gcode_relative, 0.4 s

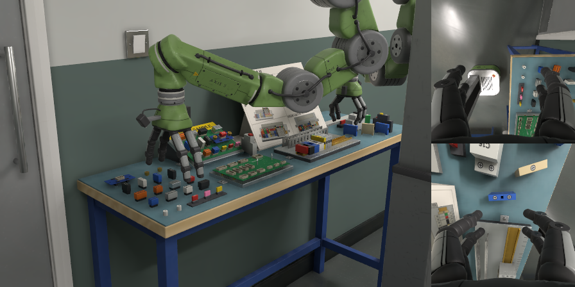R 426 -458 76, 0 0 -100, -99 -13 0, 70, tips 18 -43 147, 18 43 146, -18 44 147, -18 -44 147. L 280 517 164, 0 0 -100, 100 -4 0, 126, tips 18 74 147, 18 -74 147, -18 -74 147, -18 74 147. Base. Camera -567 1185 545, 69 -66 -29, -69 -72 -1

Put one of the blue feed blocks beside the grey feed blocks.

T1 G91 G1 X2.7 Y-16.2 Z-6.3 A0.5 B0.0 C0.4 S70.9
T2 G91 G1 X-0.3 Y-0.3 Z0.2
